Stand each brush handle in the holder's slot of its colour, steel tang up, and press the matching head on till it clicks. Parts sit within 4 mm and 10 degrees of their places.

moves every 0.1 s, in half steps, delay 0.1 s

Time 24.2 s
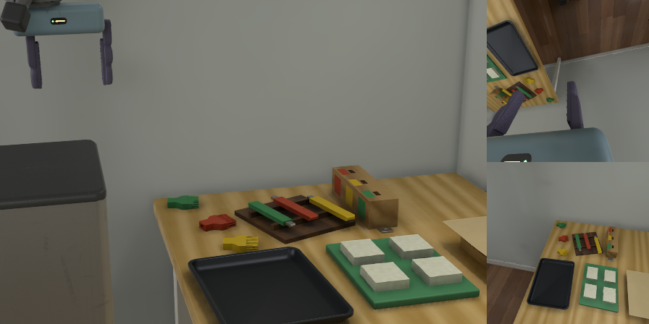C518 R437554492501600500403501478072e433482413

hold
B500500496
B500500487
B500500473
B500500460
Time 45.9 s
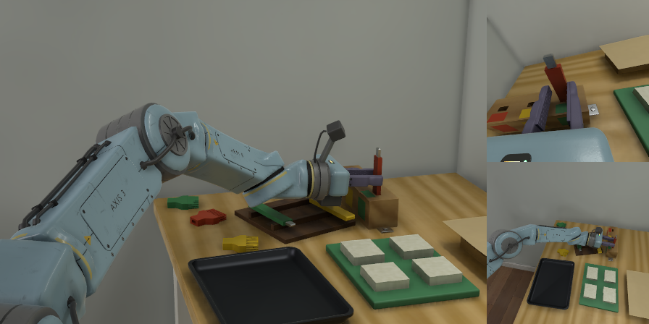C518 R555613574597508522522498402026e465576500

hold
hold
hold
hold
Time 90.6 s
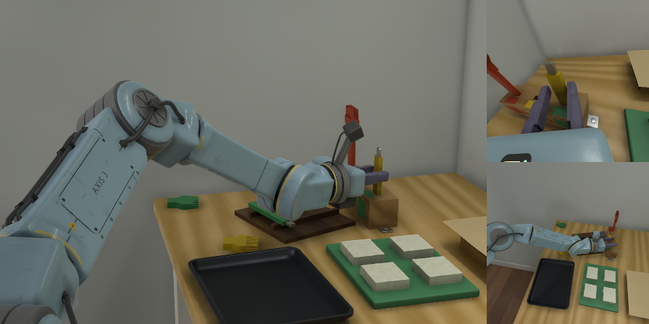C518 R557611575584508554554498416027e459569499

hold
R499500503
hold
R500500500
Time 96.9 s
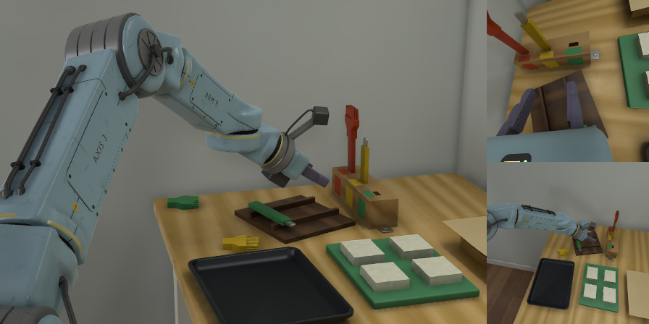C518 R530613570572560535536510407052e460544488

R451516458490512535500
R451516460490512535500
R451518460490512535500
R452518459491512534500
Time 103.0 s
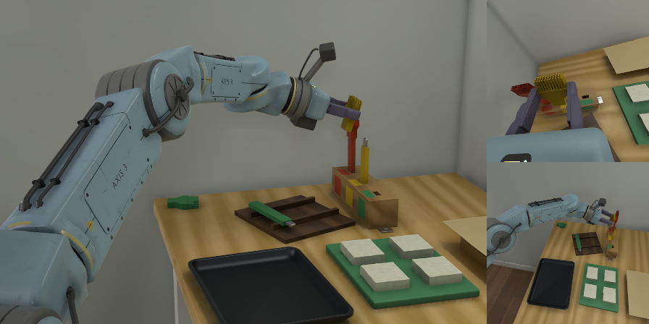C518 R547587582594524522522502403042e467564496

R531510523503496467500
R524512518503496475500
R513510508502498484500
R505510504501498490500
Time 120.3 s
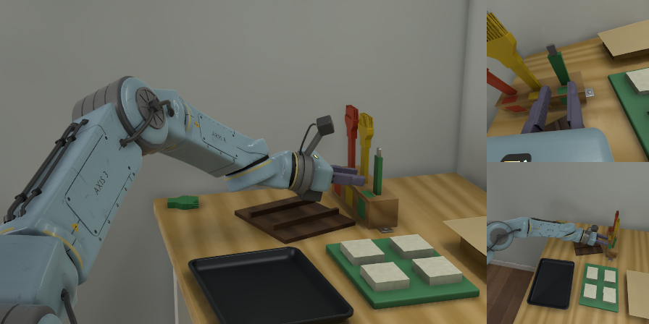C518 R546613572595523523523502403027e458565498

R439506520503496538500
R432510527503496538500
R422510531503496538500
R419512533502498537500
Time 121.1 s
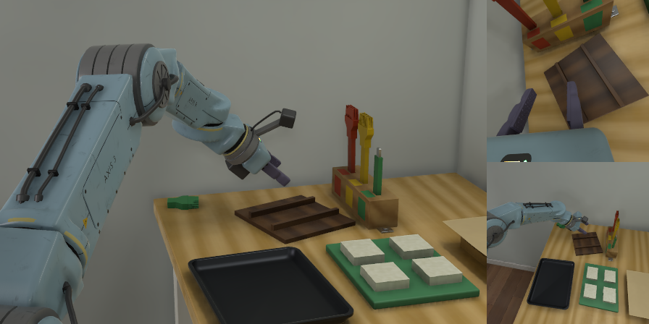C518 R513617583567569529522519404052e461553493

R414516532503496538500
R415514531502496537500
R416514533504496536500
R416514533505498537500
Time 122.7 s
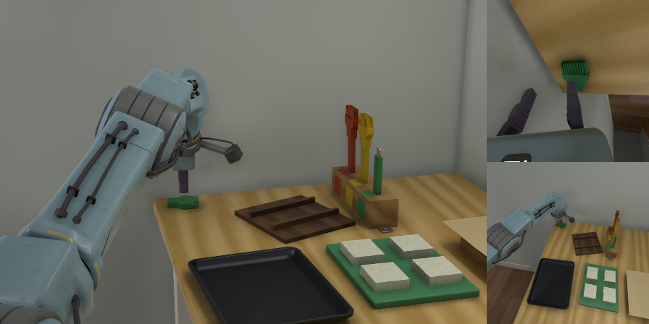C518 R471626599499593537505537407052e464570499

hold
hold
hold
R500510500
R501518502
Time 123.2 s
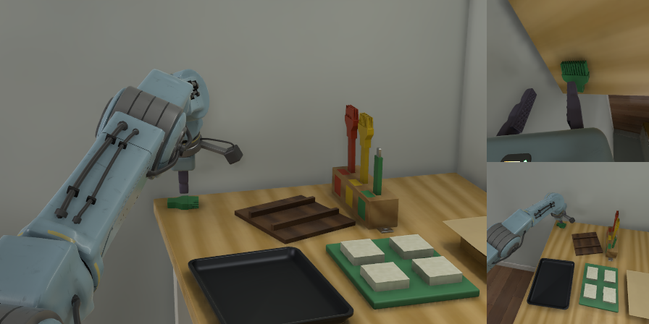C518 R471626599499593537505537407052e464570499

R499520503
R500514500
R501508494
R504506488
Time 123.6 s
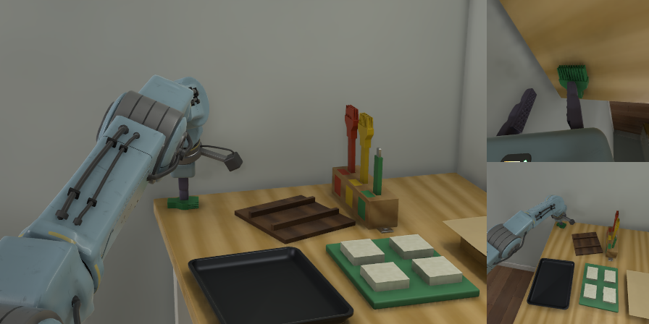C518 R471630599499593537505537407052e465571499

R507506474494500499500
R511506457490500499500
R513506446490500499500
R515506445491500501500
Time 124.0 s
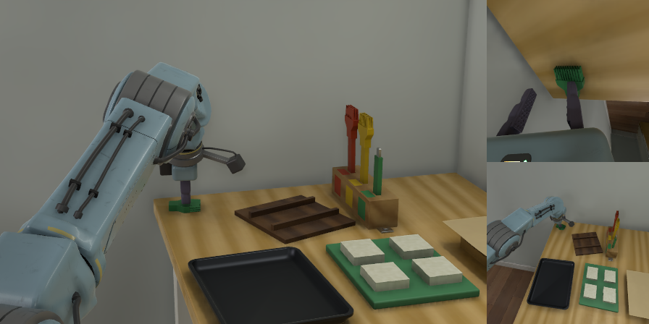C518 R472630592499594534506534406052e468564496

R512506456493500500500
R509504470493500500500
R502492484
R500486493493500500500
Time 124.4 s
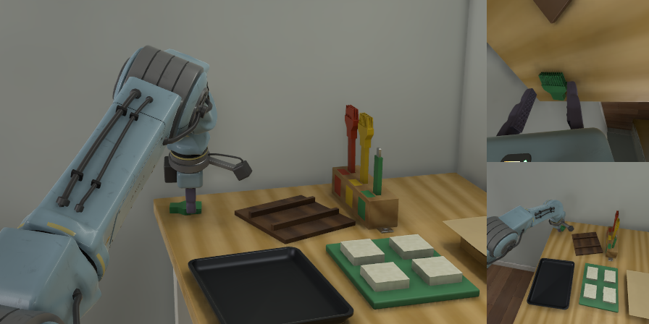C518 R475630584499596529506529404052e472556491

R502488489483500499500
R502494477473500499500
R503496472470500498500
R503496472471500500500
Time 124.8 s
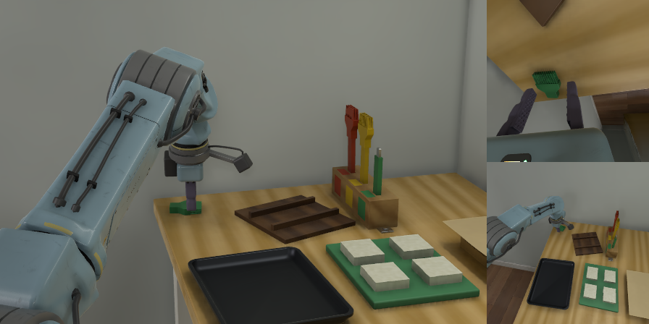C518 R475628580500599514506514401052e470557493

R503496479478500500500
R501498487486500500500
hold
R499502498497500499500
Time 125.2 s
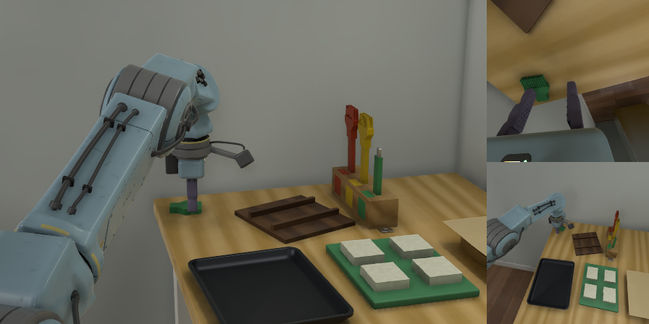C518 R476627576501600500506500400052e467562496

hold
hold
hold
R495498518505502497500
R491498534511504495500
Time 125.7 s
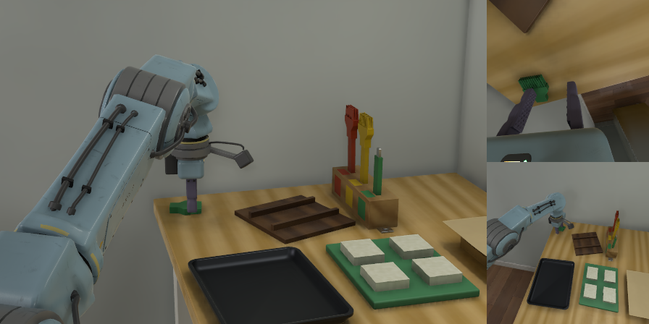C518 R476628576501600500506499400052e466563496

R489498538513504494500
R492498532510504493500
R493500519
hold
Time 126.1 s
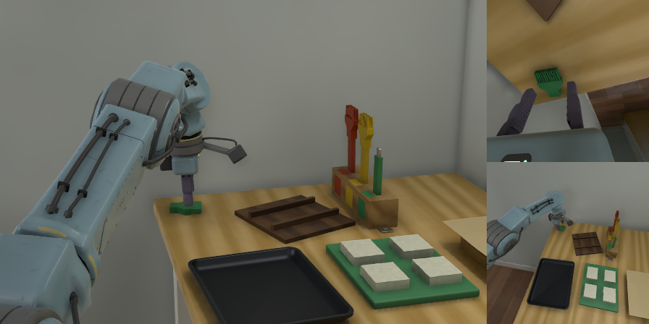C518 R473627583505600507503507400052e462567498

hold
hold
hold
R499512503502500499500
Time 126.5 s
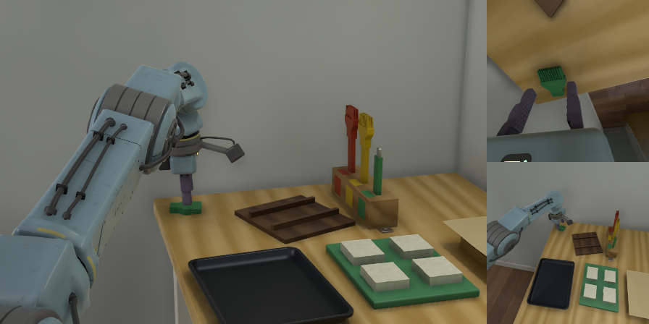C518 R473627584506600508503508400052e462569499

R500524504
R499528503
R500522500500500500495
R500512493496500500500
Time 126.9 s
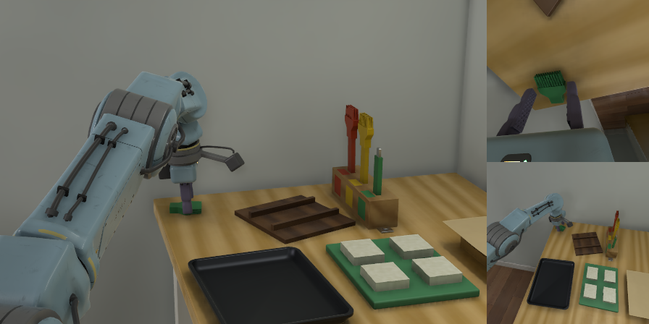C518 R473632585506599508503508400052e462570499

R501504483491500501500
R500500478490500499500
R501498480490500499500
R501498490493500500500
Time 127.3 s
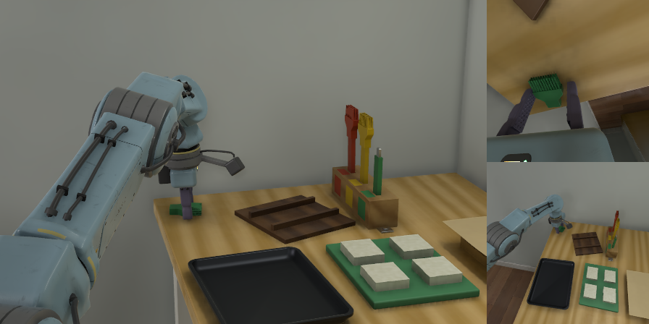C518 R473633581506600502503501400047e462570499

hold
R499500498
hold
R500500500500500500460
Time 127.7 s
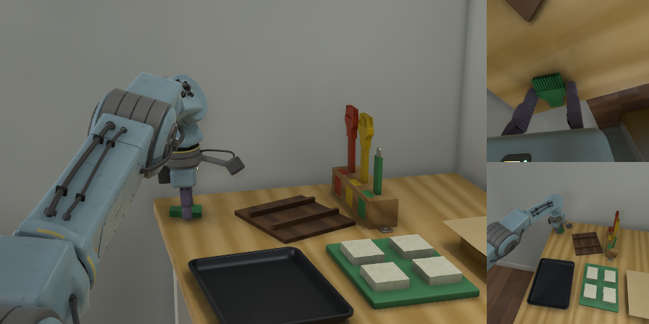C518 R473633580507600500503500400047e462570499

R500500500500500500460
R500500500500500500460
R500500500500500500490
R500500500500500500490
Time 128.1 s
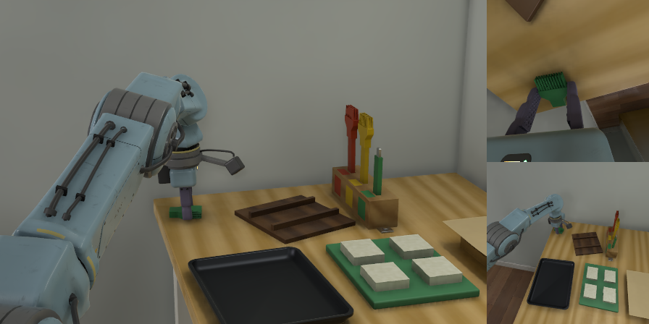C518 R473633580507600500503500400042e462570499

R500500500500500500490
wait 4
R502486499501498494500
R504466500501498487500
R509436499501498480500
R518420498501498473500
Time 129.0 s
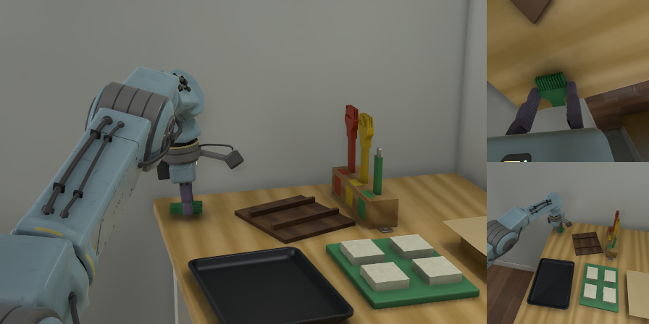C518 R474629580511599501504501400042e460567499

R531418497503496467500
R544428495503496465500
R558440494505496463500
R568442492504496462500
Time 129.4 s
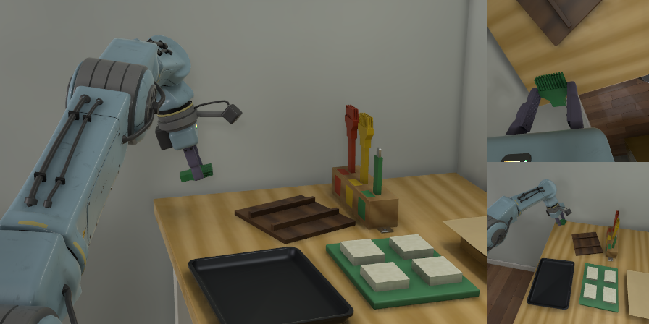C518 R480612580533594504506502400042e456558496

R577444491504496462500
R580452491504496462500
R588454488504496462500e511472484
R591458486504496462500e516476485
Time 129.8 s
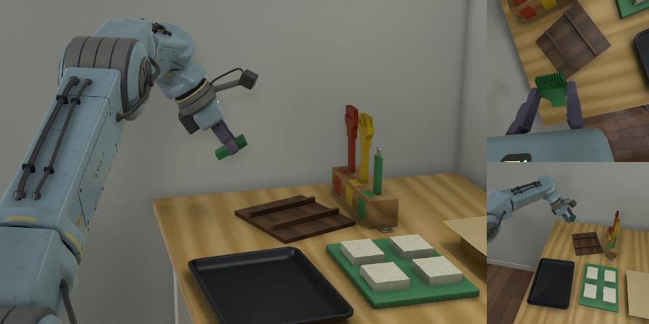C518 R496600578558581509510503401042e455550493

R596464486504496462500
R594468487504496462500
R594472487504496462500
R595474484504496462500
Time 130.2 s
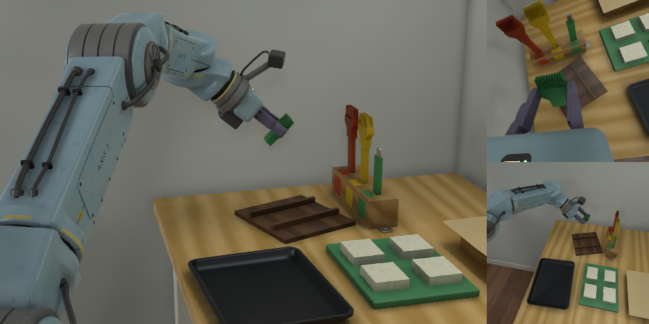C518 R517592575578561513514503401042e459546490

R593480485504496462500
R587484487505496463500
R581492488505496463500
R574496490504496462500
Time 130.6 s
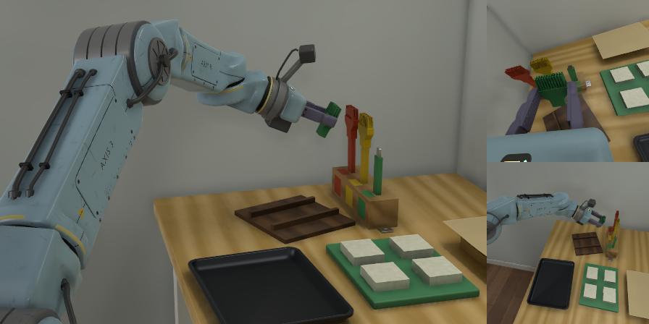C518 R537587573592536517518502402042e461547490

R564502492504496462500
R553504494504496462500
R541506497503496467500
R529510500503498475500
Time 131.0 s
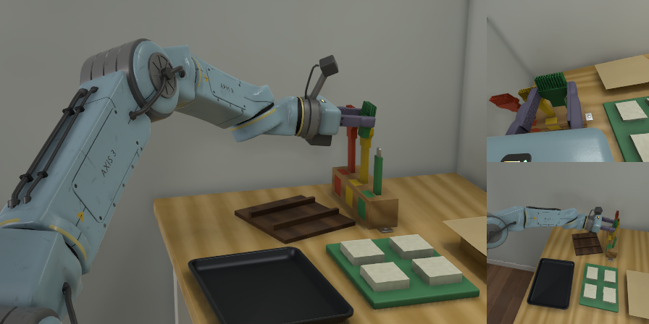C518 R551587571597509521521499402042e462555494

R517510501504498483500
R506510501501500490500
R503506501
R501506502
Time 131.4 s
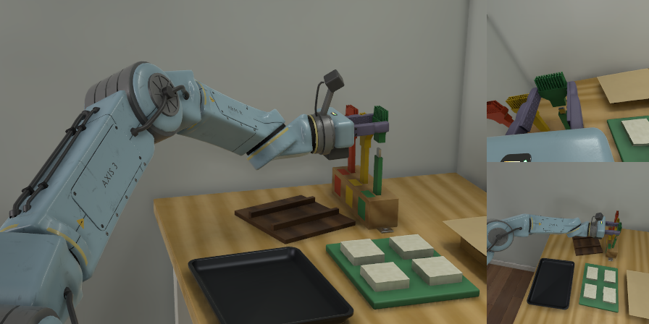C518 R556589571597495523523498403042e463562497

hold
R498502501
hold
hold
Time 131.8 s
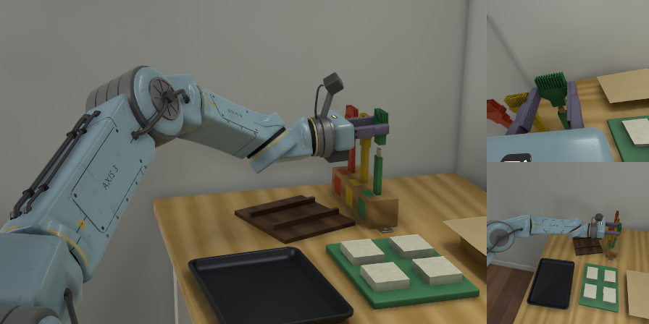C518 R556590571597494522522498403042e463563497

hold
R500504500502498499500
R498508501
R498510501502500499500
